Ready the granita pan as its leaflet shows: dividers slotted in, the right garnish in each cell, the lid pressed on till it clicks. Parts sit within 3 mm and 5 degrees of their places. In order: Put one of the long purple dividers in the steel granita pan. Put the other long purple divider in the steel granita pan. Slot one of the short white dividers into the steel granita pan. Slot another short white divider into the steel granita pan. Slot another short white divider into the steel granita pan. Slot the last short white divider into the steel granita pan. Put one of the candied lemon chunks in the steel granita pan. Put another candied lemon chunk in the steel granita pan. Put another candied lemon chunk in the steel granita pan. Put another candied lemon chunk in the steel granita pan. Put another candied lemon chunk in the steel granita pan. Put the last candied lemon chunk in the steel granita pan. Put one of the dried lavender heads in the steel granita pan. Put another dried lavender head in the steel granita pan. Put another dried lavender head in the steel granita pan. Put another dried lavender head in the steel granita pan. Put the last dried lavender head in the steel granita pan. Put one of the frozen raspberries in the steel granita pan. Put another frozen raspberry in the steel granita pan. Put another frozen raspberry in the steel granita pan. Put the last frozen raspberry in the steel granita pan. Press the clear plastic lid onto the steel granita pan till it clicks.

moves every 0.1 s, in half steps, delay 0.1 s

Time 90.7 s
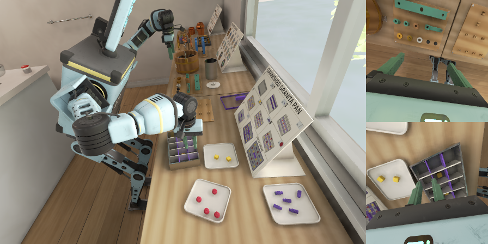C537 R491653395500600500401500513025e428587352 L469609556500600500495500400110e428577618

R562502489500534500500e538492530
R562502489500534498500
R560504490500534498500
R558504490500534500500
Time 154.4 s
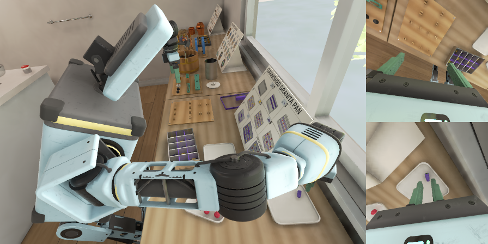C537 R579658342499600500588501452021e515587302 L477609474500600500524500403110e420577522

R500510500500504498500
R502526498498508498500e499502504
R500538498498508500500
R500540500
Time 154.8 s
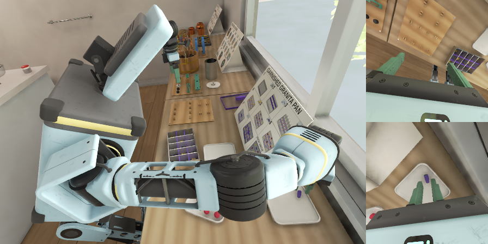C537 R579661342500600500586500449021e515587302 L477609474500600500524500403110e420577522

R500532500500502500500
R500516500
hold
hold
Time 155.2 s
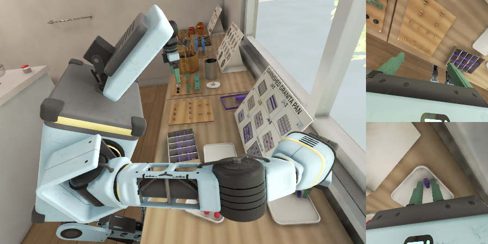C537 R579667342500600500585500447021e516590303 L477609474500600500524500403110e420577522

R500500498500500500497
R500500498500500500496
R500500500
R500500500500500500497
hold
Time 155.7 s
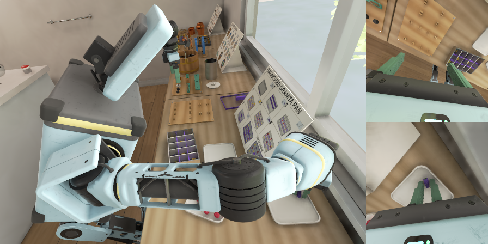C537 R579667341500600500585500447017e516590303 L477609474500600500524500403110e420577522

R500500500500500500497
hold
R500500500500500500497
hold
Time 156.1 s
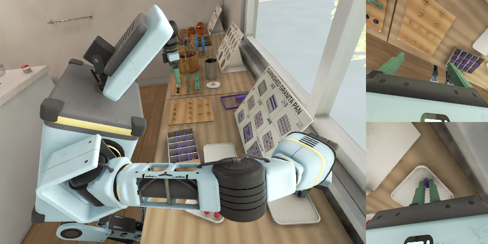C537 R579667341500600500585500447012e516590303 L477609474500600500524500403110e420577522

hold
R500482500500500500496
R500452500500500498508
R494436501500490498500
R482442501500474500500
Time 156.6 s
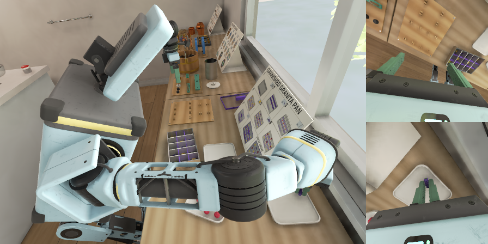C537 R579662341501600500585499447011e515588302 L477609474500600500524500403110e420577522

R467460500500456502500
R457476500500440502500
R451488501500430500500
R451496499500430500500
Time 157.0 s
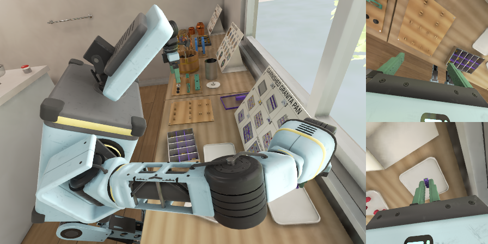C537 R573653342501600500597499476011e512582296 L477609474500600500524500403110e420577522

R451500501500430500500
R451500501500430500500e487492471
R451500501500428500500
R451500503500426500500
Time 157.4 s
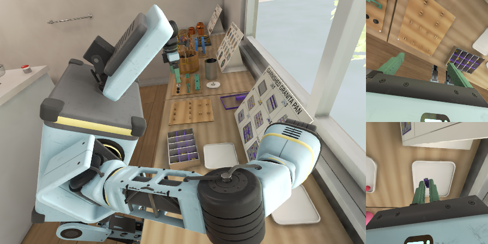C537 R562652342501600500595499530011e509580288 L477609474500600500524500403110e420577522

R451502503500426500500
R453500504500428502500
R453500504498428500500e489498482
R455500504498426500500e489498482
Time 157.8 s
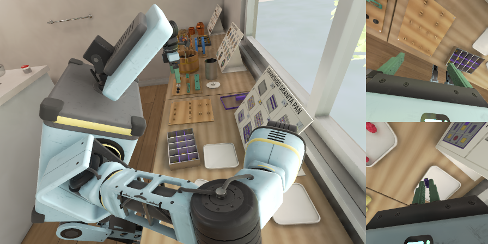C537 R551652343501600500564499576011e506581282 L477609474500600500524500403110e420577522

R455500504500426500500e491500484
R456500506500428500500e491500484
R456500506500428500500e492502486
R456500506500426502500e494502489
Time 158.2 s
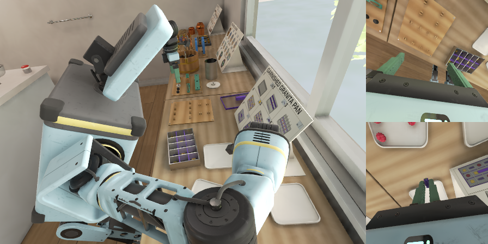C537 R541652344501600500514500599011e503580278 L477609474500600500524500403110e420577522

R458500509500428500500e495500493
R462500509500430500500
R462500509500430500500
R461500511500428500500
